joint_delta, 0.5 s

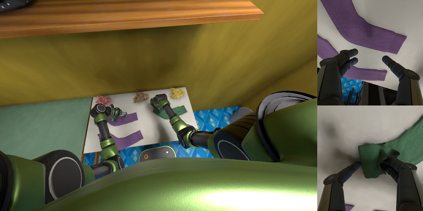R joints -15 9 73 20 -53 143, 529 -76 20, -7 -7 -99, -71 -69 10, 45, tips 0 -31 145, 12 30 147, -12 30 147. L joints 14 -3 101 40 -95 97, 452 240 112, 0 0 -100, 27 -96 0, 56, tips 0 37 145, 12 -36 146, -12 -36 146. Torso joints 740. Base. Head -11 63. Camera 95 -11 945, 45 -9 -89, -19 -98 0

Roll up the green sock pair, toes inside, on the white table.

R512480522525510477474t500517496i500485497m500485497 L500500500500500500501t500501500i500499500m500500500 B500500500 E500500
